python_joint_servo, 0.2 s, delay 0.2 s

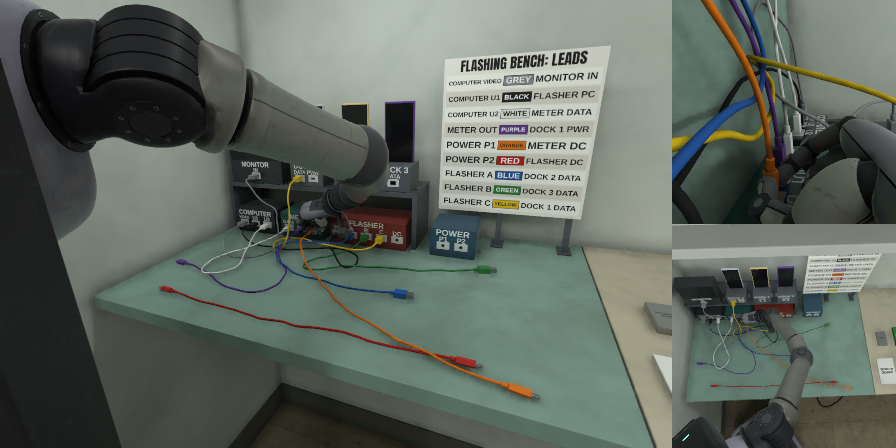R joints 48 58 114 56 -34 -40 -128, 594 -333 30, 59 -1 -81, 30 93 21, 0, tips 22 31 92, 16 45 93, 6 38 53, -8 36 47. Torso joints 810. Base. Camera -330 -268 362, 94 -13 -33, -16 -99 -5
arm.servo_j([0.837, 1.004, 1.986, 0.979, -0.591, -0.703, -2.237])
arm.gripper.move(0.000)
arm.move_thumb(0.022, 0.031, 0.092)
arm.move_index(0.016, 0.045, 0.093)
arm.move_middle(0.006, 0.038, 0.053)
arm.move_ring(-0.008, 0.036, 0.047)
torso.move(0.810)
base.move(0.000, 0.000, 0.000)

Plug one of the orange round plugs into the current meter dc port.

arm.servo_j([0.782, 1.032, 2.046, 1.055, -0.640, -0.662, -2.198])
arm.move_thumb(0.017, 0.044, 0.082)
arm.move_index(0.019, 0.029, 0.082)
arm.move_middle(0.006, 0.038, 0.052)
